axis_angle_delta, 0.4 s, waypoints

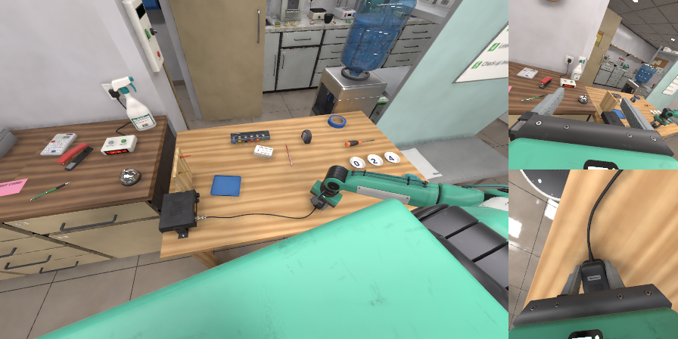R 345 -418 817, 0 1 -100, 88 48 0, 43. L 363 613 1222, 84 -54 -7, -52 -83 21, 110. Base. Head -20 53. Camera 122 -25 1531, 57 -21 -80, -34 -94 0

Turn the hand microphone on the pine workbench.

right position: 0.1 0.1 -0.1; rotation: 0.01 0.01 -1.00 3.5; gripper: 4.1
left position: 0.0 0.0 0.0; rotation: 0.22 -0.98 0.01 0.1
base: 0.0 0.0 0.0
